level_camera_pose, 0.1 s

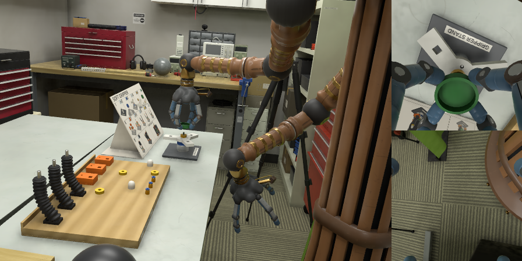R 289 691 1278, 42 85 30, -66 52 -54, 195, tips 0 -110 179, 109 0 179, 0 109 179, -109 0 179. L -22 431 1566, 0 100 0, 88 0 -47, 54, tips 0 36 178, 36 0 177, 0 -38 178, -37 1 178. Base. Camera 1311, 2 28 96, 100 -7 0
R572673570542585530434552446195t500500500i500500500m500500500r500500500 L495608642500600500588500453054t500500500i500500500m500500500r500500500 B500500500

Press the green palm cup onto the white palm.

R572673570543585530434552446195 L494608641500600500588500453039t500483492i475499489m500527487r526500487
